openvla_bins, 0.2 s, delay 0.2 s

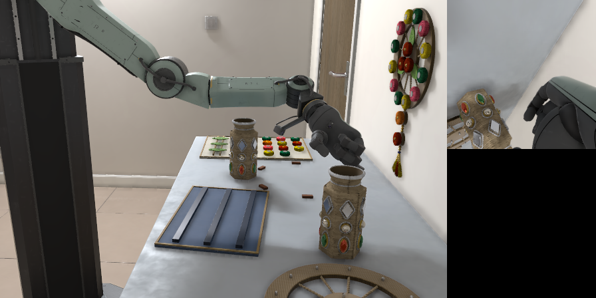R 243 28 887, -19 40 -90, 83 56 8, 28, tips 22 23 130, 22 89 131, 8 52 89, -13 48 79. Camera 431, 1 -96 -29

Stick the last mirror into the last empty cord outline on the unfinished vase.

128 124 131 128 128 128 68 128 128 128 128 128 128 128 128 128 128 128 128
